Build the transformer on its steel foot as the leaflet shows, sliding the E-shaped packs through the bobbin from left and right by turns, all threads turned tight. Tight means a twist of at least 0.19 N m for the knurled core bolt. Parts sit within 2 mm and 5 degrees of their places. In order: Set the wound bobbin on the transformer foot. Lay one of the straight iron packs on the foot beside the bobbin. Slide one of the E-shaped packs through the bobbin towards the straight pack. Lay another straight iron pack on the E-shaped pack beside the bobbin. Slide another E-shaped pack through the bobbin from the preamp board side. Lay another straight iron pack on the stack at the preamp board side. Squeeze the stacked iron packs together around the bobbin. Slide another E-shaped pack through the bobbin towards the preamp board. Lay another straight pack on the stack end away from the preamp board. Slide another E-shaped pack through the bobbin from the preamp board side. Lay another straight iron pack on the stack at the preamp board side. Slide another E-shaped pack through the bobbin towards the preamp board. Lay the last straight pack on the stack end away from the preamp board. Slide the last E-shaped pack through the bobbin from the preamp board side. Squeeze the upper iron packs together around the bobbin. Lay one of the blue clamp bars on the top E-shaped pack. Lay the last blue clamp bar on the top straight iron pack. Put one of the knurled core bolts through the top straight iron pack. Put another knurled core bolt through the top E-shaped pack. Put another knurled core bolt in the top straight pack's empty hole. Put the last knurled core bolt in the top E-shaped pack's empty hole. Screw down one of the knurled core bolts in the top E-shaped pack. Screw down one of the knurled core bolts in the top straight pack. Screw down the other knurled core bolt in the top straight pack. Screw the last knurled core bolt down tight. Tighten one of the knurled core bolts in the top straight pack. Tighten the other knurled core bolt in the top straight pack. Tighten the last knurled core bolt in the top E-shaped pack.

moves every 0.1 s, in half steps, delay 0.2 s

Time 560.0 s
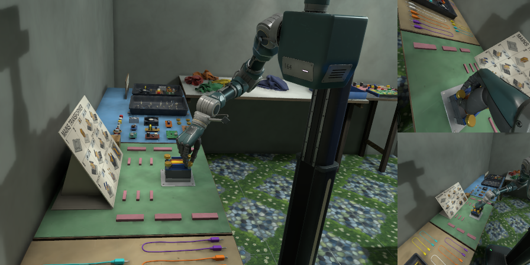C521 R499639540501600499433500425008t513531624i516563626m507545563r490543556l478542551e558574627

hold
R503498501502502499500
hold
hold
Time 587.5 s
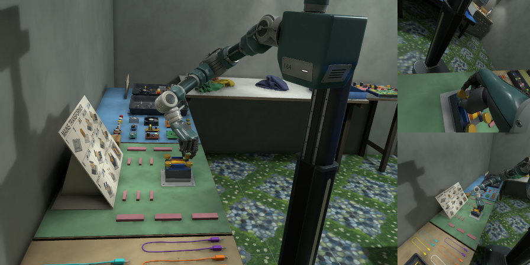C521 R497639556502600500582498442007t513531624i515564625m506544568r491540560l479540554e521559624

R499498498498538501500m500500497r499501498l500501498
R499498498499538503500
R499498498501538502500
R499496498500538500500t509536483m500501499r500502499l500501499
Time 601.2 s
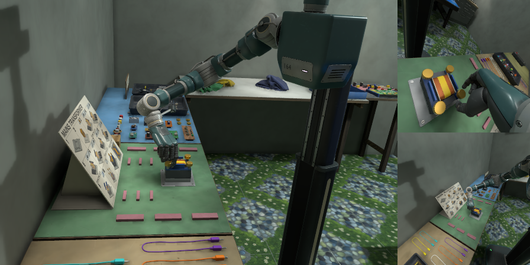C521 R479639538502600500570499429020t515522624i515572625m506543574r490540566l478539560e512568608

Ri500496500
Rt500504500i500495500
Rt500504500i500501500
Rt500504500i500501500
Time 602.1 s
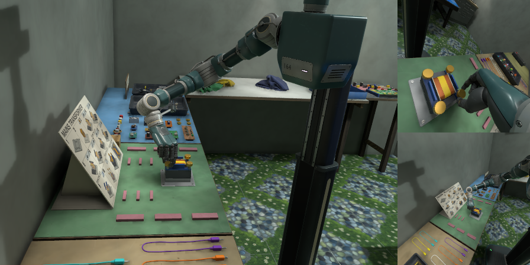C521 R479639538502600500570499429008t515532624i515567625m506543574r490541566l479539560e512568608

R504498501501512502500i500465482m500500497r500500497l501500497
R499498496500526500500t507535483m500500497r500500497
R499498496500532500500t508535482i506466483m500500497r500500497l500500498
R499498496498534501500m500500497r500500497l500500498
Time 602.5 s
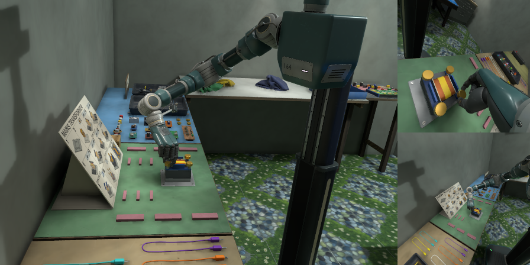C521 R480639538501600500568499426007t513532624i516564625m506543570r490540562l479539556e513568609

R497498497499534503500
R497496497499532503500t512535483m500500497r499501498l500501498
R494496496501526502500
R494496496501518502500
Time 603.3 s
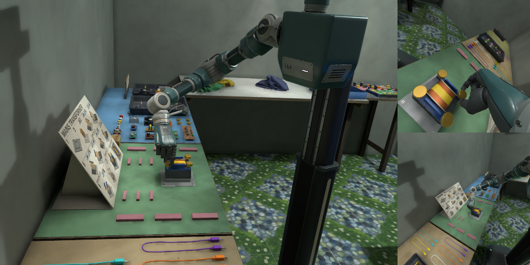C521 R480639538502600500537500407006t508533623i516564625m506544564r490541557l479540552e518566616

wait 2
Rt510521493i501481493
Rt500502500i499498500
Rt499499500i499501500
Rt500499500i500502500
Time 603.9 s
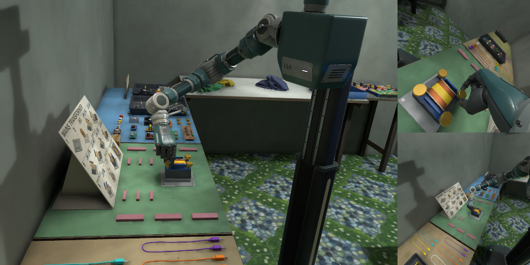C521 R480639538502600501541500409007t509532623i517563625m506545563r490542556l478542551e517566615

Rt501499500i500502500
Rt501498500i500502500
Rt503490500i500507500m500499504r500499502l501498502
Rt505492500i499508500m500499506r500498506l500499503
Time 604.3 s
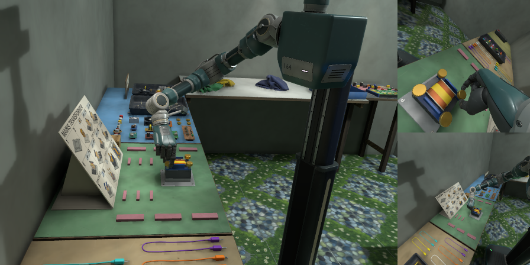C521 R480639538502600501540500408011t508529623i517566625m506545563r490542556l478542551e518566615

Ri499505500m500500506l500498506
Rt503499501i499500500m500500506
Rt502500501i499498500m500499505r500500502l500500503
Rm500499504r500500502l501500502
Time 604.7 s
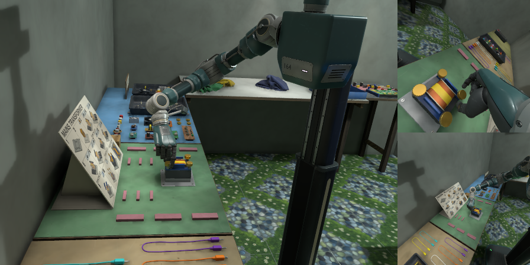C521 R480639538502600501540500408023t513521624i516574625m506544568r490540561l478540555e518566615

Rr500500502
Rr500500502
Rr500500502l500500501
R502498499t501506500i500496500
R497496499499500503500
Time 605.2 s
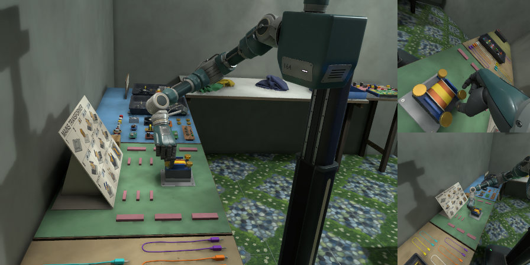C521 R480639538502600501540500408022t514521624i515572625m506543574r490540565l479539559e518566615

R497496499497500503500t500505500i500496500
Rt500505500i500496500
R502498499t500504500i500496500
Rt500505500i500496500
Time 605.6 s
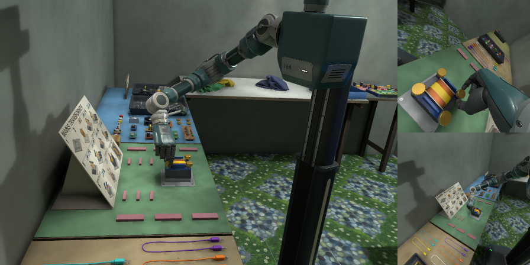C521 R479639538501600499540499408014t515527625i515568625m506543574r490540566l478539559e518566615

Rt500504500i500501500
Rt500506498i500493498
Rt502520493i503479493m500500498r500500498l500500498
Rt504532485i506466485m500500497r500500497l501500497
Rt504536482i507463482m500500497r500500497
Rm500500497r500500497l501501498
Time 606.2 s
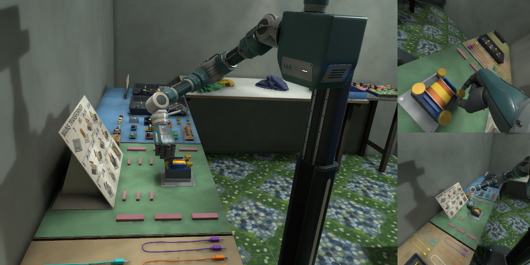C521 R479639538501600499540499408008t515532624i515566625m506543573r490540565l478539559e518566615

R504498499m500500497r500500497l501500498
Rm500500497r500500497l500500498
Rm500500497r500500497l500500498
hold
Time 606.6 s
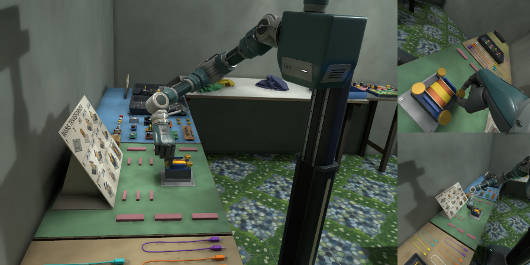C521 R479639538501600499540499408007t516533624i515565625m506544569r490540561l479540556e518566615

R504498499500502500500m500500497r500501497l500501498
R504498499500512500500
R504498499500522500500
R504498499500528500500m500501498r499501499l500501499
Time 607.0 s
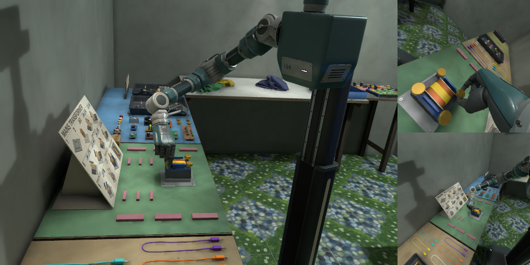C521 R479639538501600499539499408007t516533624i515565625m507544566r490540558l479540553e518566615

R502498499500530500500
R501498497500530500500
R499498498500530500500r500502499l500500499
R499498498501532502500t509536482
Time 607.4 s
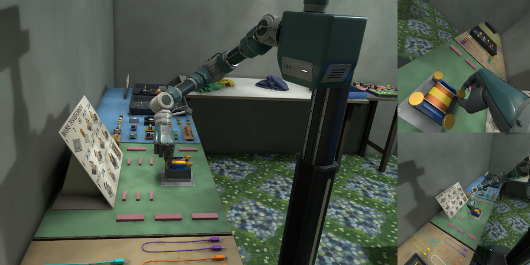C521 R479639538502600499521499402007t513533624i516565625m507544563r490542557l478542552e521565619

R499496498501530502500
R497496499501520502500
Rt514536482i505466483
hold
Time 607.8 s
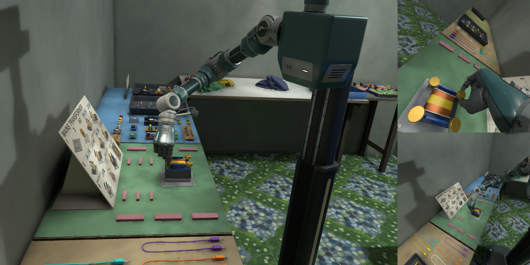C521 R480639537502600499501499400007t509533623i517564625m507545563r490543556l478542551e523563622

hold
R498496501498512501500t515537482
R498496501498522501500
R497496499501518502500t517537481
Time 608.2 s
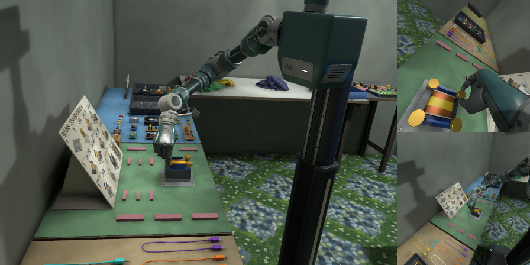C521 R480639537502600500496500400006t509532623i517563625m507545563r490543556l478542551e523563622

hold
hold
Rt519537481
R502498499500500500500
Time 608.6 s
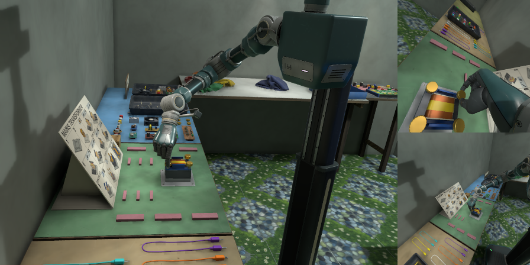C521 R480639537502600499486499401006t508532623i517563625m507545563r490543556l478542551e525563624

hold
Rt520538481i505467484
hold
Rt516533485i504471487
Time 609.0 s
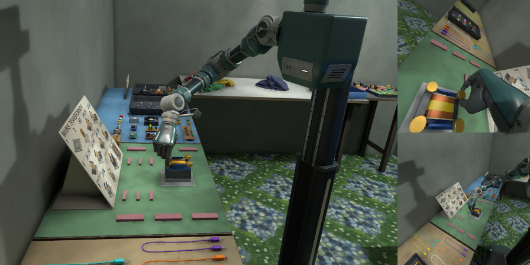C521 R480639537502600499486499401006t508532623i517563625m507545563r490543556l478542551e524563624

Rt509515496i501487496
Rt500499500i501500500
Ri501501500
R502500499t501499500i500502500
Rt501499500i500502500
Rt501496500i500504500m500500501
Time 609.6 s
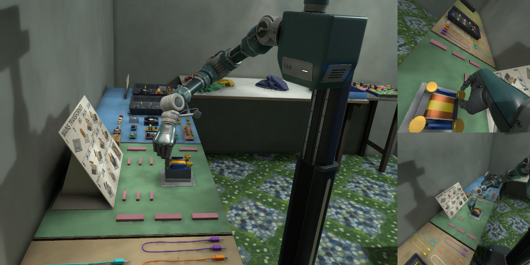C521 R480639537502600499486499401010t507530624i517565625m507545563r490543556l478542551e524562623

Rt504489500i499508500m500499505r500499502l500499501
Rt505492500i498506500m500498507r500498506l501498505
Rt505496500i498503500m500499507r500498504
Rt503500501i499499500m500500506r500498506
Rr500499505l500500504
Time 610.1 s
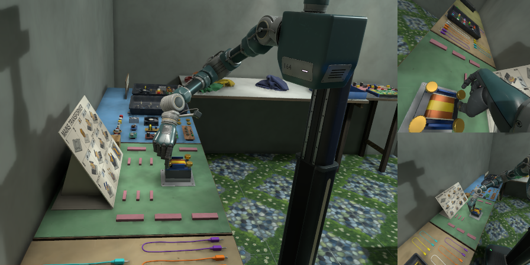C521 R480639537502600499486499401021t511522624i516573625m507543568r490542558l478540553e525563624

Rt502500500
Rr500500502l501499502
Rt501500500m500500501r500500501l501500501
R504498499
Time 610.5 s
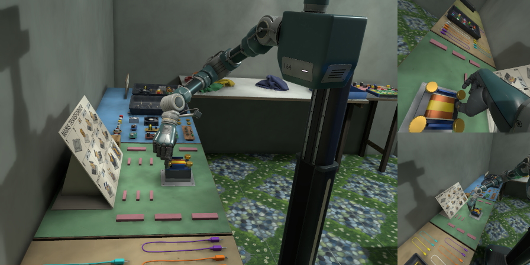C521 R480639537502600499486499401021t514521624i515572625m507543573r490540565l478539558e525563624

R504482501501498502500l500500501
R508464504501494502500
R527468505501478502500
R553486506500460500500
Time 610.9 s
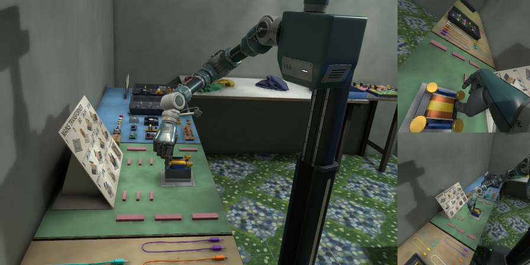C521 R480638537501600499486499401021t515521624i515572625m507543574r490540566l479539559e524562624

R567496508500450500500
R567500508500448500500
R560506506500454500500
R551512505500462500500
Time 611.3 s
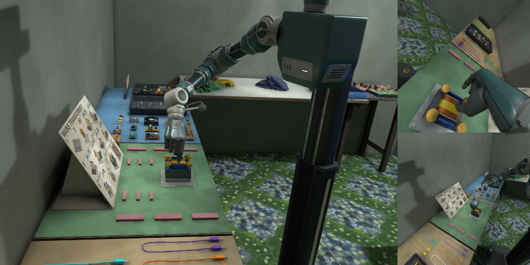C521 R491634539501600499516499401021t515521624i515572625m507543574r490540566l479539560e524557627

R533520503500476500500
R515524501502490499500
R504518499
hold
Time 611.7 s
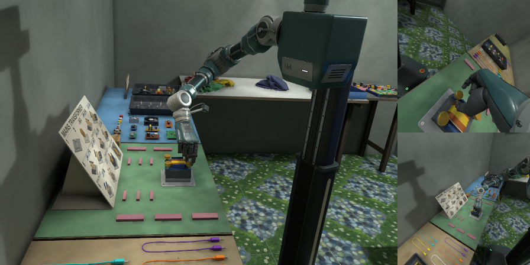C521 R499637540501600499539499408021t515521624i515572625m507543574r490540566l479539560e524558626

hold
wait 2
R502500499t500505500i500496500
R500500500
Rt500505500i500496500
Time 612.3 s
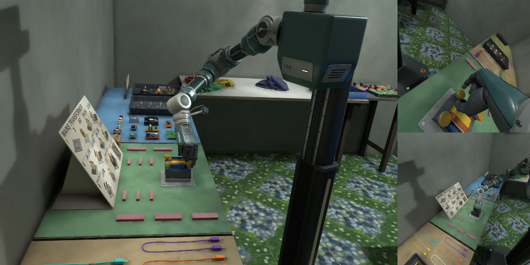C521 R499639540501600500539499408021t515521624i515572625m507543574r490540566l479539560e524560625

Rt500504500i500496500
Rt500504500i500496500
Rt500504500i500495500
Rt500504500i500501500
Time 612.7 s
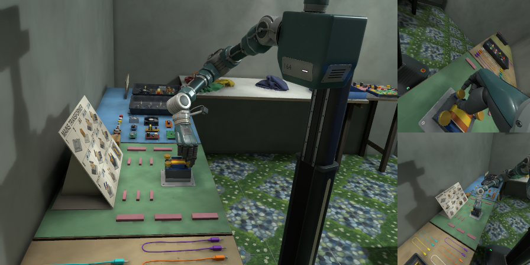C521 R499639540501600500539499408012t515528624i515567625m507543574r490540566l479539560e524560625

Rt500501500i500498500
Rt501514495i502484495m500500498r500500499l500500499
Rt503528489i505470488m500500497r500500497l501500497
Rt504536483i507462481m500500497
Rt504535483m500500497r500500497l501501497
Rt504536483m500500497r500500497l501500497
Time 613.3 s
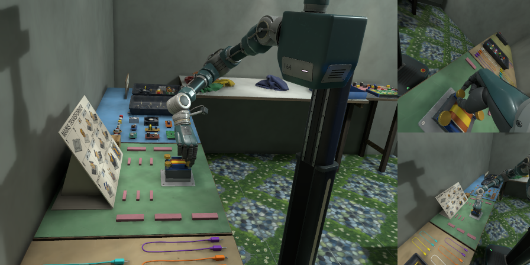C521 R499639540501600500539499408007t516532624i515565625m507543573r490540565l479539558e524560625

Rm500500497r500500497l500500498
Rm500500497r500500497l500500498
R504498499500510500500
R504498499500524500500m500500497r500501497l500501498
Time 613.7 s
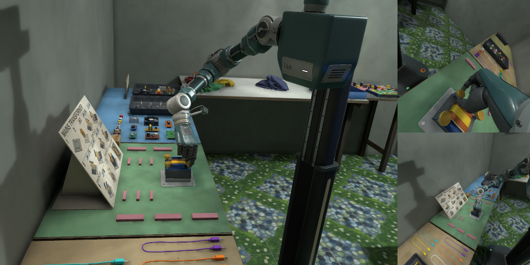C521 R499639540501600500539499408007t516532624i515564625m507543569r490540561l479539555e524560625

R504498499498530501500
R502498499498530501500m500500497
R502498499500530500500m500501498r499501499l500501499
R501498497501530502500
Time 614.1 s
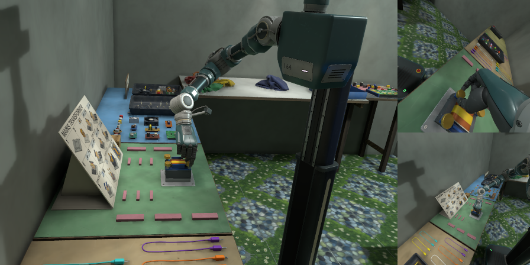C521 R499639540501600499526499403007t513532624i516564625m507543565r490541558l479540552e526558628

R499498498501530502500
R499498498500530500500t511536483m500501499r500501499l500501499
R497498499500530500500
R497498499501528502500t514536482r500502499
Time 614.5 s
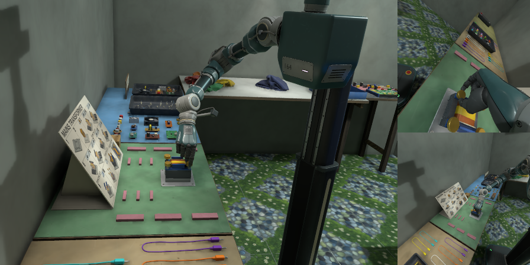C521 R500639540501600500504499400007t509532623i516564625m507544563r490541557l478541551e528556630

R498498501499518503500
hold
Rt517536482
hold
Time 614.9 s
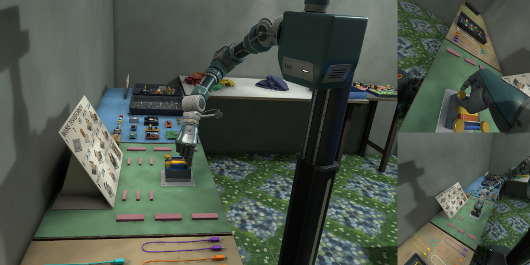C521 R500639540501600499486499401006t507533623i517563625m507545563r490543556l478542551e531556632

R502500499500500500500t519536482
hold
hold
Rt520537481i505466482
R504498499500500500500
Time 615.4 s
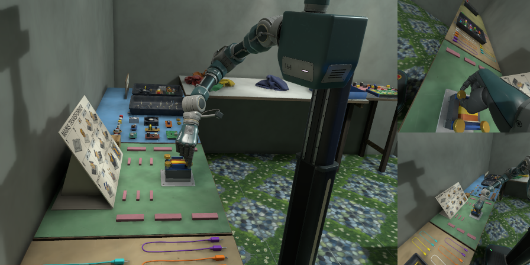C521 R500639540501600498486498401006t507533623i517563625m507545563r490543556l478542551e531556632

hold
Rt521537481
hold
Ri505466483
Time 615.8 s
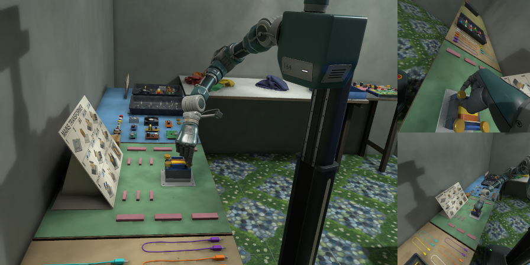C521 R500639540502600498487498401007t508532623i517563625m507545563r490543556l478542551e531556632

R504500499t511518494i501483494
Rt499500500i500500501
Rt499499500i500501500
Rt501499500i501502500
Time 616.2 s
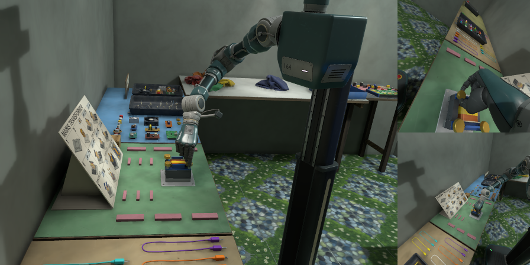C521 R500639540502600498487498401008t508531623i517563625m507545563r490543556l478542551e531556632

Rt501499499i500502499
Rt501498500i500503500
Rt504490500i499509500m500499505r500499502l500499501
Rt506492501i499507500m500499506r500498506l501498505
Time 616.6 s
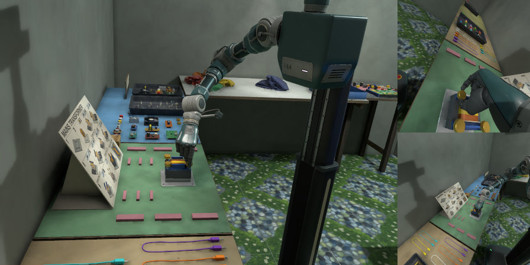C521 R500639540502600498486498401012t507529623i517567625m507545563r490543556l478542551e531556632

Rt506495501i499503500m500500506r500498504l500498504
Ri499499500m499500506r500498506l501498506
Rm499499505r500499505
Rt501500500m500499504l501500504
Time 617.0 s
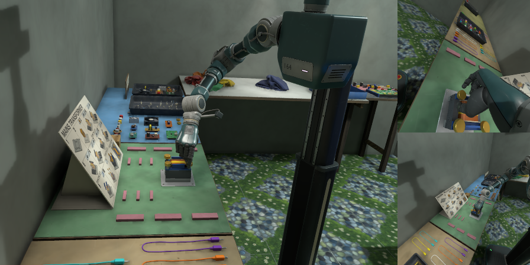C521 R500639540502600498486498401023t513521624i516573625m507544569r490541561l478540555e531556632

Rm500500502r500500502
hold
Rt500499500i499501500r500500501
R500484500503502501500t500494500i499506500
R498462501t501488500i500512500
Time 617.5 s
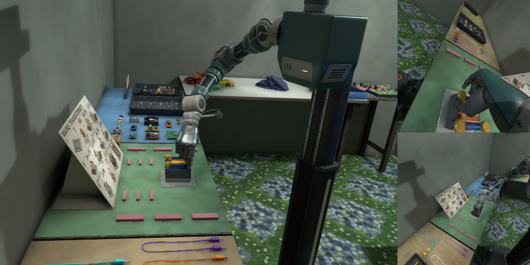C521 R500639540502600498486498401022t515521624i516572625m506544574r490540566l479539560e531556632

R496442512t500484500i500516500
R494430532t500482500i500517500
R496440546t500482500i500515500
R498460552t500484498i500515498
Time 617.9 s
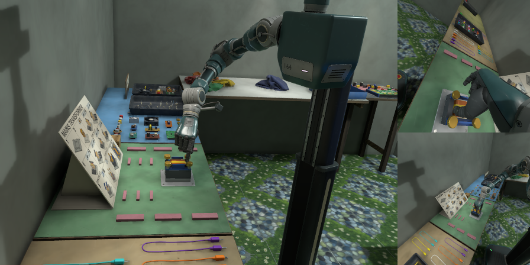C521 R499630542501600499485500401043t515507625i515587626m506544574r490540566l479539560e529550634

R497474550
R494478549
R494478549t500498500
R494480549
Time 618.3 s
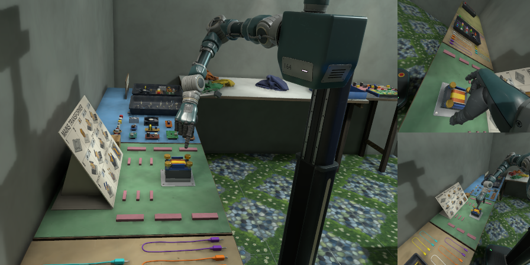C521 R498622554501600499485499401070t515489623i515605624m506544574r490540566l479539560e522525637

R496480546501500502500
R496480542
R498482537
R500486530
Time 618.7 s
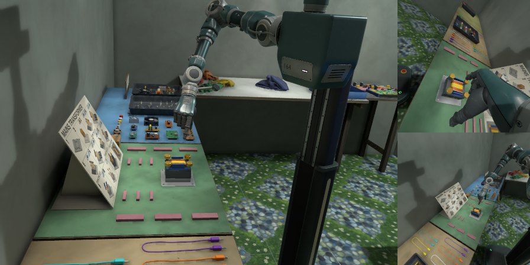C521 R496617565500600499485499401071t515488623i515605624m506544574r490540566l479539560e520508635

R500492517
hold
hold
R503500497
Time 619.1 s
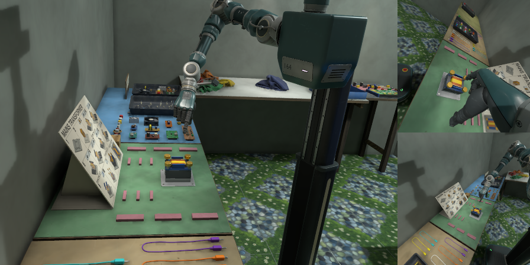C521 R495615571500600499485499401071t515488623i515605624m506544574r490540566l479539560e525504637

hold
hold
hold
hold
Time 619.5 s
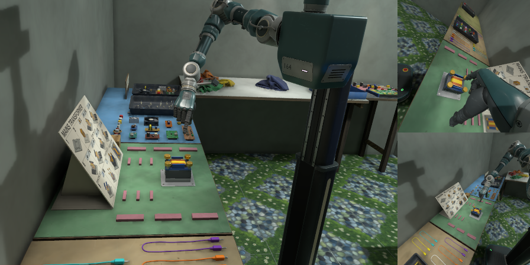C521 R495615570501600499485499401071t515488623i515605624m506544574r490540566l479539560e525504637

hold
hold
hold
hold
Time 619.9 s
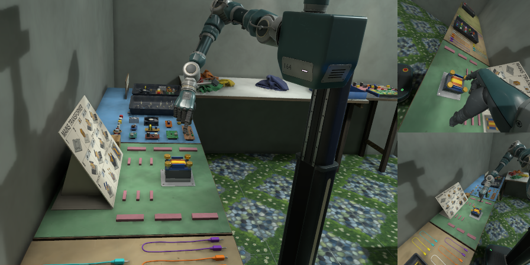C521 R495615570501600499485499401071t515488623i515605624m506544574r490540566l479539560e525504637

done
